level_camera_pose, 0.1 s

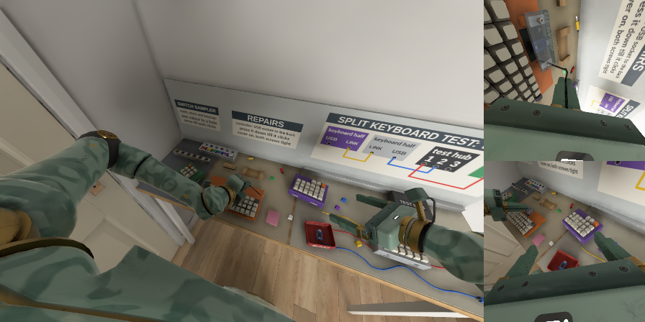R 301 424 213, -42 58 70, 86 0 51, 110. L 20 514 356, 54 52 66, 41 -85 34, 2. Base. Head 21 47. Camera 598, 0 73 68, 100 0 0
R575606303458558570586500551110 L505629339554552566541415534002 B500500500 E500500

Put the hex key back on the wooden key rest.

L505625339554552566539415535000
